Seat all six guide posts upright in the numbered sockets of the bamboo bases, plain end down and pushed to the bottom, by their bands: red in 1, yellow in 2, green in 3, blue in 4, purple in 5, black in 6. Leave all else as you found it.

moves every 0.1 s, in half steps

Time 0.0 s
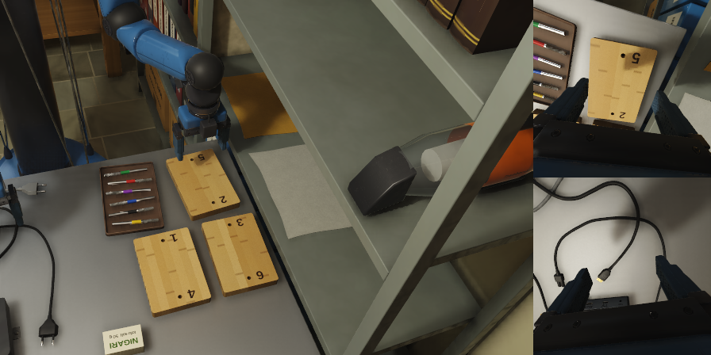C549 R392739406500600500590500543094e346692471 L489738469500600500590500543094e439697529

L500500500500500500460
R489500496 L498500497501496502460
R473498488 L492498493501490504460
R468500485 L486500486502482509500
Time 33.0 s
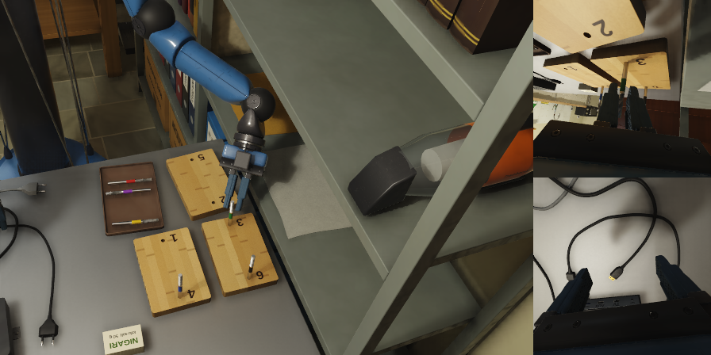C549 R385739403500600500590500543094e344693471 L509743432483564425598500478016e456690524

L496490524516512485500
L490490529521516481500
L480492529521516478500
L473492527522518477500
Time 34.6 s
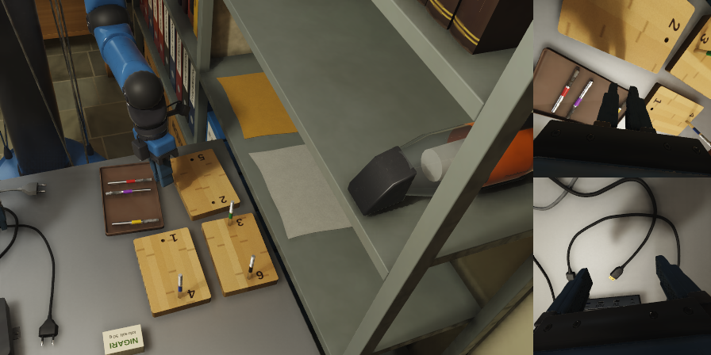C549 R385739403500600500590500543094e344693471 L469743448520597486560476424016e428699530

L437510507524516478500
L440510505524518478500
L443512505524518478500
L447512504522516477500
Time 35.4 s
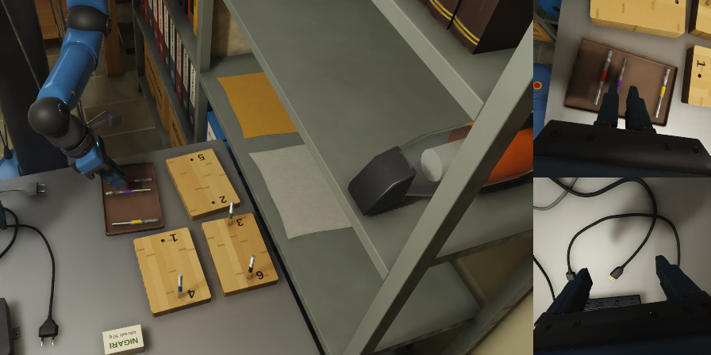C549 R385739403500600500590500543094e344693471 L445748450552585509531491405016e418698524

L484512500517512483500
L490510500513510487500
L494506499508508491500
L499504498506504495500
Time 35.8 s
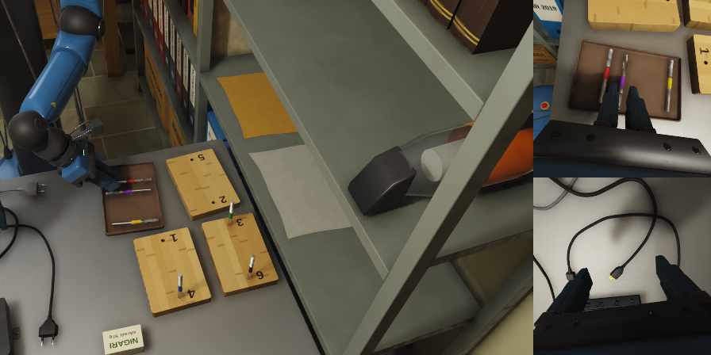C549 R385739403500600500590500543094e344693471 L443750450561578514523499403016e416697521

L500502500503502498500
hold
hold
L504512502
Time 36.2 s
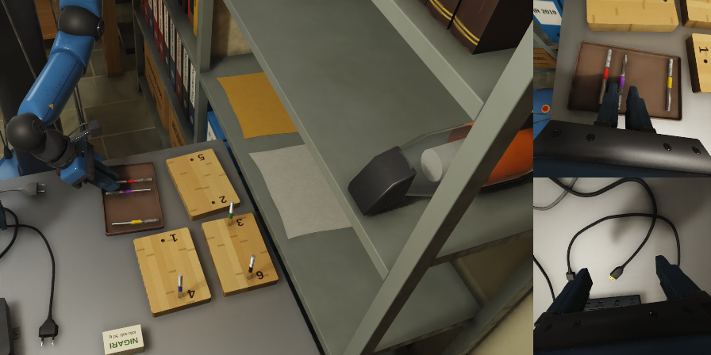C549 R385739403500600500590500543094e344693471 L443751449563576514522500402016e416697520

L508522504
L510524502
L510522502
L507518502
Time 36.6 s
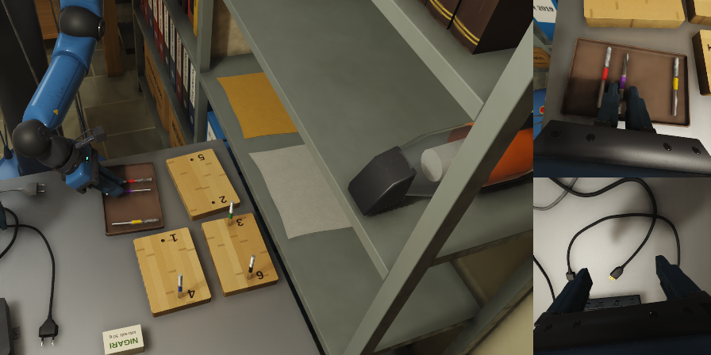C549 R385739403500600500590500543094e344693471 L445756450563576514522500402016e416697520

L504510502
L501504502
hold
hold
L500500500500500500484
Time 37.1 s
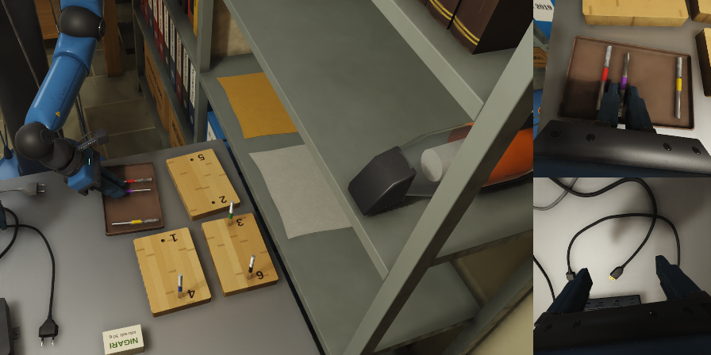C549 R385739403500600500590500543094e344693471 L445757450563576514522500402016e416697520

hold
hold
hold
hold
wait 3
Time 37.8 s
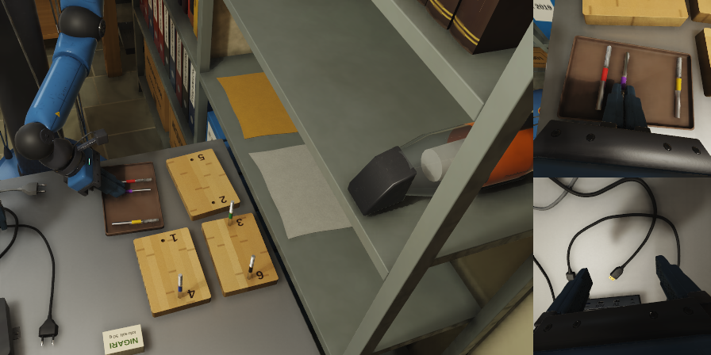C549 R385739403500600500590500543094e344693471 L445757450563576514522500402007e416697520

L501492502494494502500
L502484503488488504500
L503476507481482505500
L506470508477478506500
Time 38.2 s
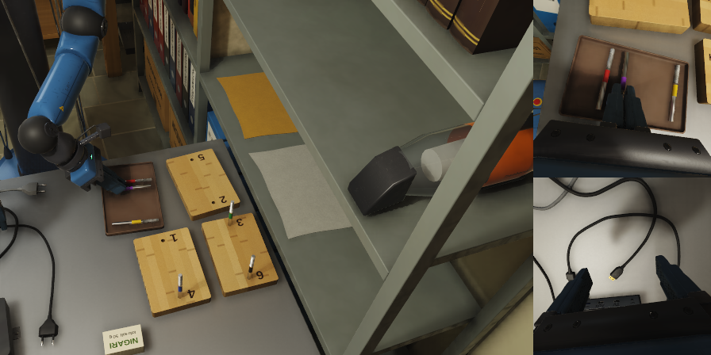C549 R385739403500600500590500543094e344693471 L446754451560579512530492405007e417698523

L509468511475476507500
L513470513472476507500
L515474516472474507500
L518476516474474506500
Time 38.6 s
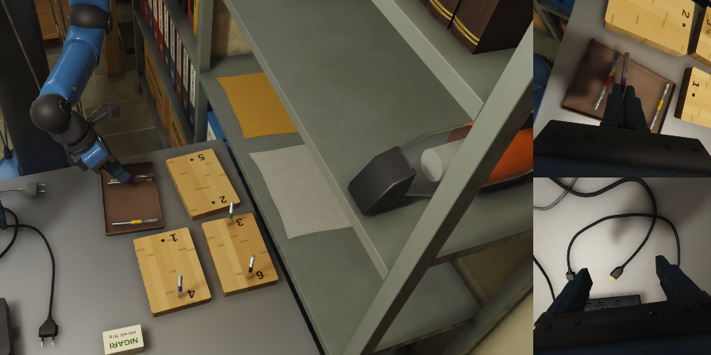C549 R385739403500600500590500543094e344693471 L448748454553585506548475416007e419700530

L521478517474476506500
L522480518472476507500
L523480520472474507500
L525482521475474507500
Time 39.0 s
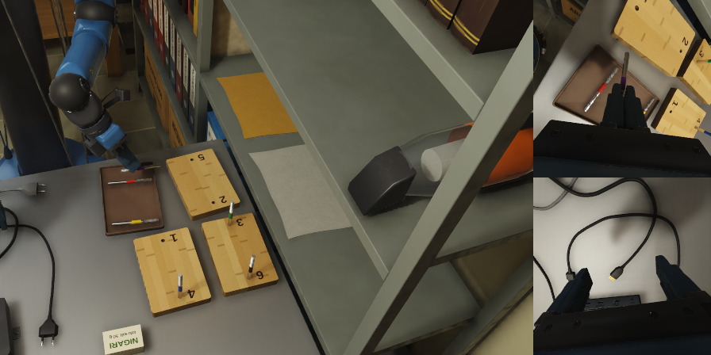C549 R385739403500600500590500543094e344693471 L453743458548588497565462434007e420701538

L525484521475476507500
L526484520472476507500
L527484522472474507500
L529486523474474506500
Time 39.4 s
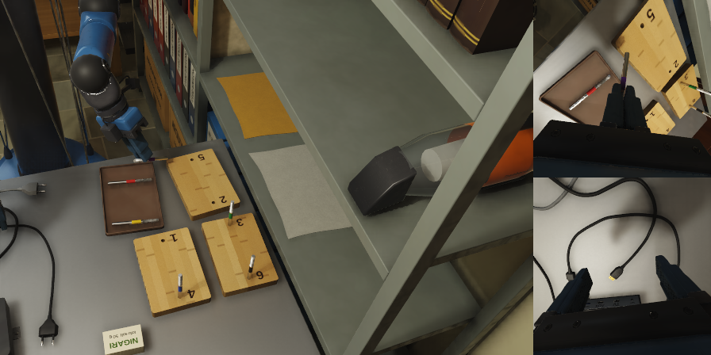C549 R385739403500600500590500543094e344693471 L459739462544589488578455457007e420702547

L527488522474476506500
L527488522474476506500
L527488522472474507500
L529490520472474507500
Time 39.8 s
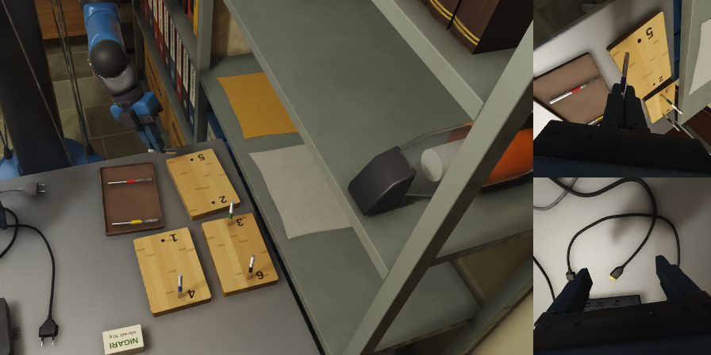C549 R385739403500600500590500543094e344693471 L465737467543588478587453482007e419702555

L529490520472476507500
L527490522474476506500
L526492520474474506500
L527494517472474507500
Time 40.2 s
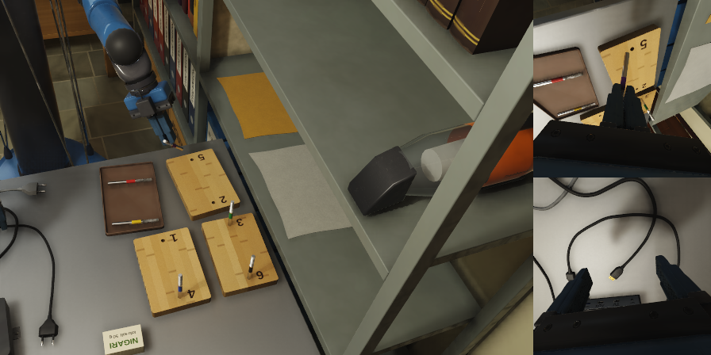C549 R385739403500600500590500543094e344693471 L472735472544584468590457509007e415702562

L527494517472476507500
L524494517474476506500
L522494515474474506500
L520496515472474507500
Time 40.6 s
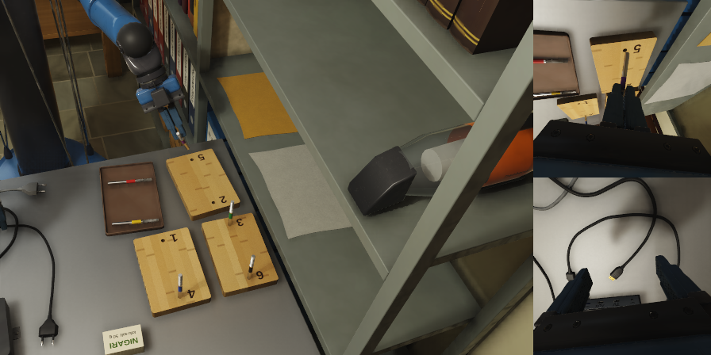C549 R385739403500600500590500543094e344693471 L477734475546579460588467535007e411701567

L517498512472476507500
L516500510472476507500
L515502509473474508500
L511504507475476507500
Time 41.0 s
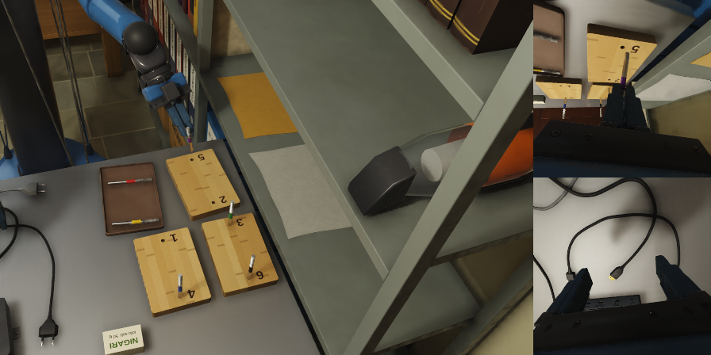C549 R385739403500600500590500543094e344693471 L481734478550573453580482557007e407699571

L508506504475478504500
L505506503478480505500
L503506500483484504500
L502504499485488504500
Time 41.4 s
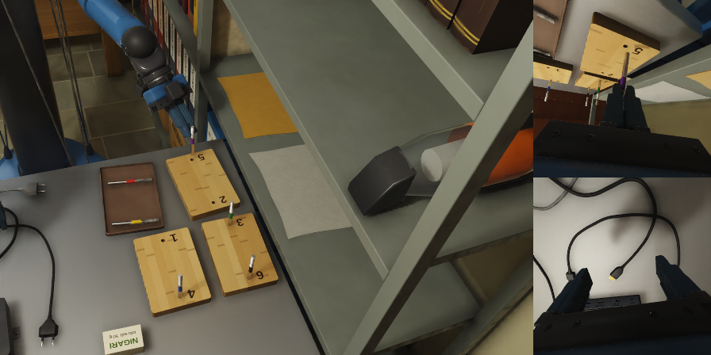C549 R385739403500600500590500543094e344693471 L482735478555566449571495571007e405698573

L499504498490492503500
L498504501496494501500
hold
L500502500
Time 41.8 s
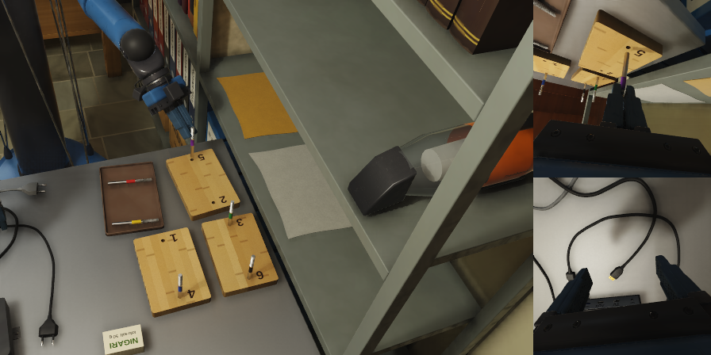C549 R385739403500600500590500543094e344693471 L482736478557564449567500574007e404698574

hold
hold
L500500500498500501500
hold
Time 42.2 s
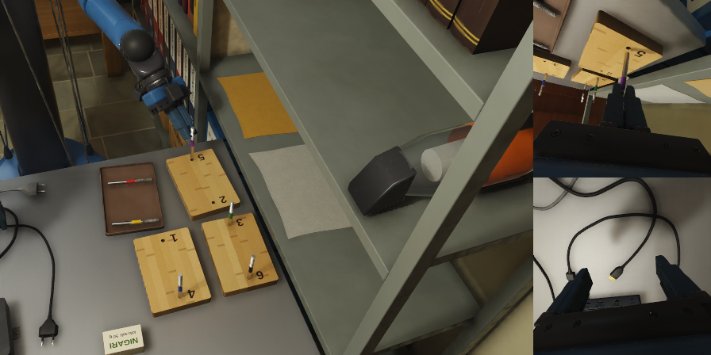C549 R385739403500600500590500543094e344693471 L482736478557565449567500574007e404698574

hold
L500504503
L500508503
L498508501
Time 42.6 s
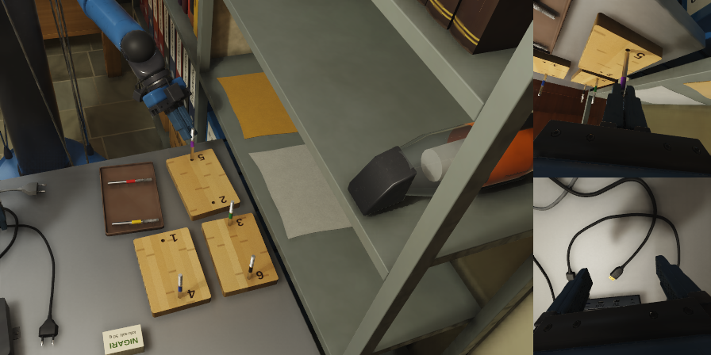C549 R385739403500600500590500543094e344693471 L482737478556565448567501574007e404698574

L500508500
L500508500
L500506500
L500504500
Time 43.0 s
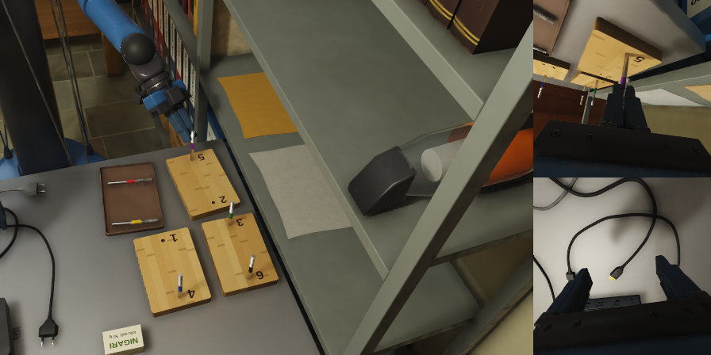C549 R385739403500600500590500543094e344693471 L482739478556564448567501574007e404698574

hold
hold
L498506501
L498514501
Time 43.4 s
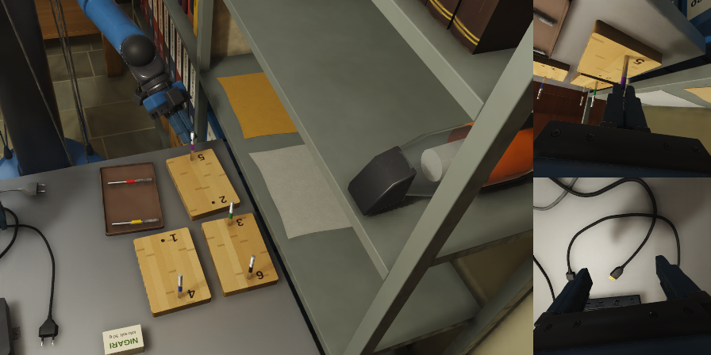C549 R385739403500600500590500543094e344693471 L482741478556564448567501574007e404698574

L500516500
L500514500500500500510
L500508500500500500509
L498504501
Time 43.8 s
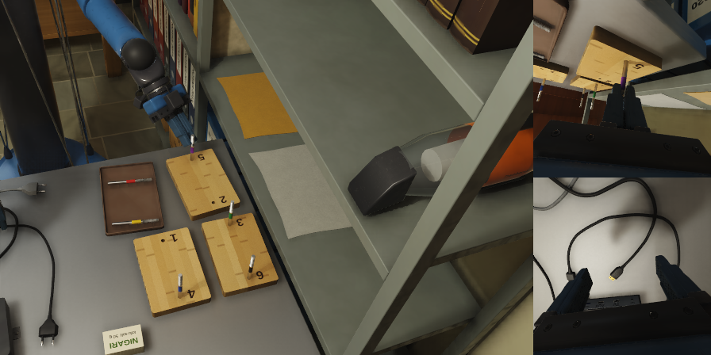C549 R385739403500600500590500543094e344693471 L482743478557564448567500574011e404698574

hold
hold
hold
hold
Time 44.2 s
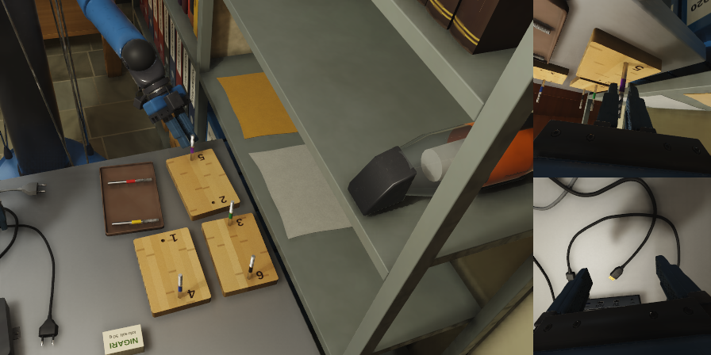C549 R385739403500600500590500543094e344693471 L482743478556564448567500574016e404698574

hold
hold
L495496504502496506500
L488492507504494512500
L479490506506490521500
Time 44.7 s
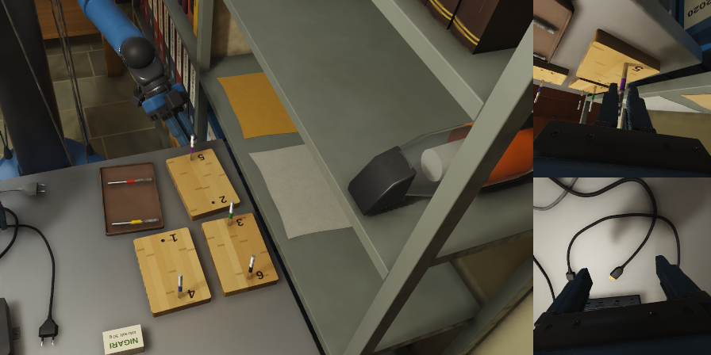C549 R385739403500600500590500543094e344693471 L481742479555568451566502576016e405698574

L474490503508486529500
L474490493509484531500
L475492484509484531500
L477496475508484532500
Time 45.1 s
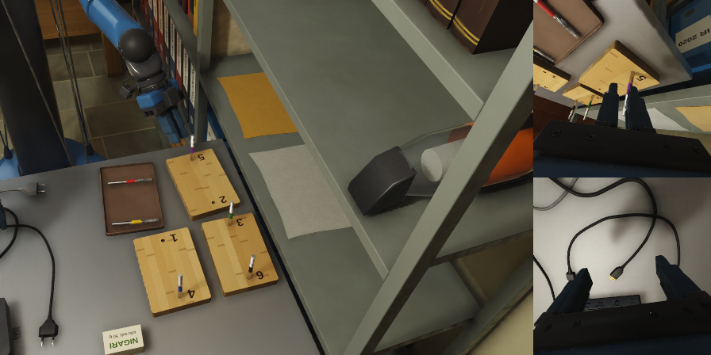C549 R385739403500600500590500543094e344693471 L476740478545580460556510582016e409700569

L478498466508482532500
L482502461509482531500
L482504455509484531500
L483504450509486534500
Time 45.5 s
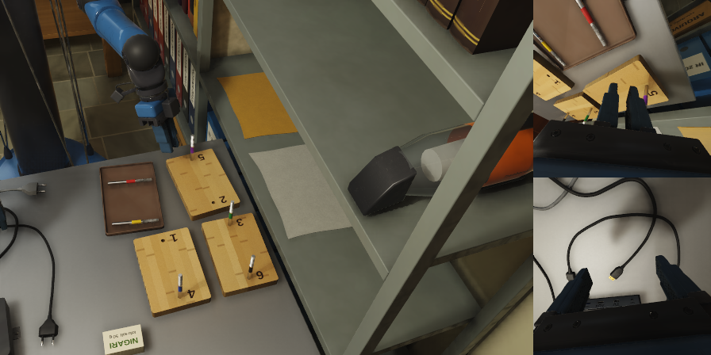C549 R385739403500600500590500543094e344693471 L471741469526592471540517590016e418702555

L484504448509484534500
L486504447508484532500
L486506444508484532497
L487508446508484532500
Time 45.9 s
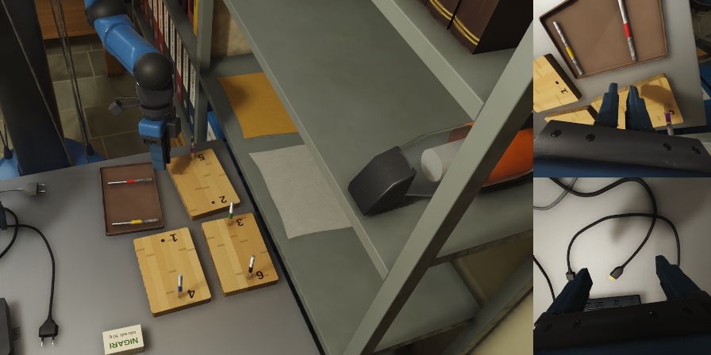C549 R385739403500600500590500543094e344693471 L468742459508597479526519595016e427701538

L487508446509484531500
L490510446509484531500
L490510446507484531500
L491510451507484531500
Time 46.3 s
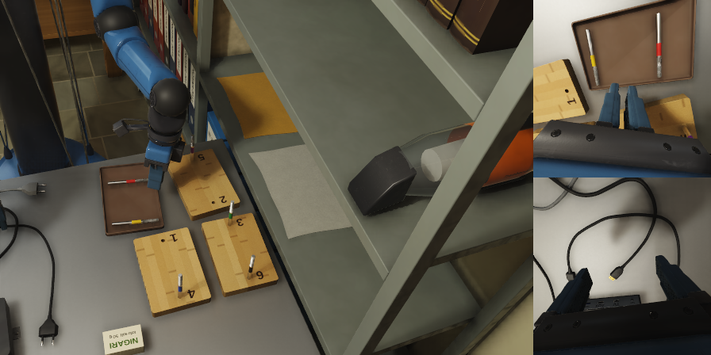C549 R385739403500600500590500543094e344693471 L465745445484598486507516599013e436696523

L492510455508484532500
L493510459508484532500
L496512463507484531500
L496514470505484529500
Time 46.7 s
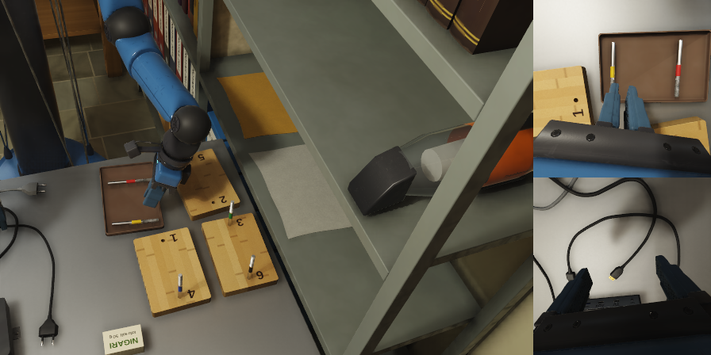C549 R385739403500600500590500543094e344693471 L464747436464593488493510599013e445689511

L498514476507486528500
L499512486506488523500
L499508493505490519500
L500506497503492513500
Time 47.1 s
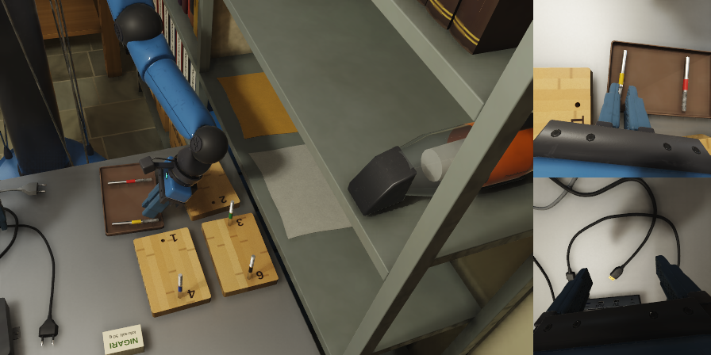C549 R385739403500600500590500543094e344693471 L463750432448584488482502598013e452681503

L500504497501496507500
L500502500501498502500
hold
L500500500500500500500
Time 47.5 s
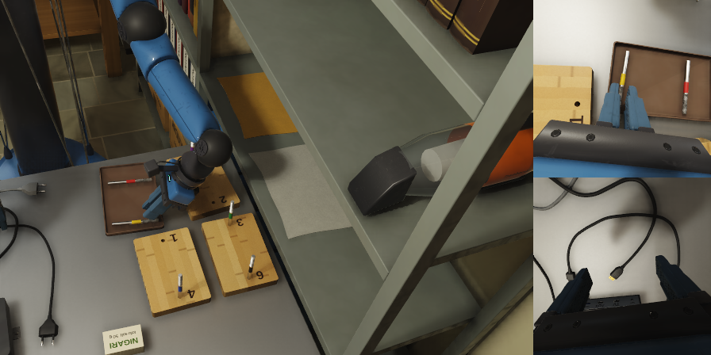C549 R385739403500600500590500543094e344693471 L463751431444582488479500598013e453680502

hold
hold
L494510499
L489522499500502500500
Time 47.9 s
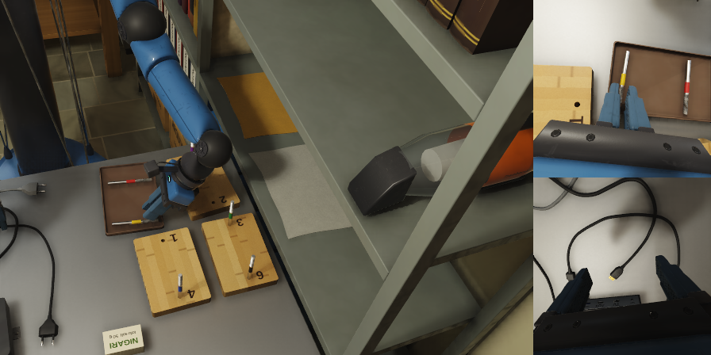C549 R385739403500600500590500543094e344693471 L463751431444582488479500598013e453680502

L489524499
L489522499
L492516499
L496510498
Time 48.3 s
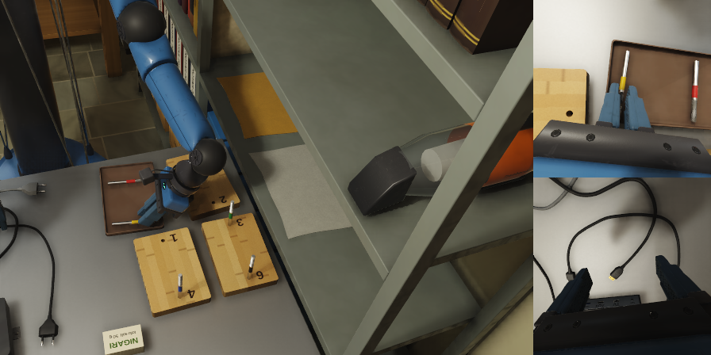C549 R385739403500600500590500543094e344693471 L461757431444582489480500598013e453678500

hold
hold
L498500501500500500487
hold
hold
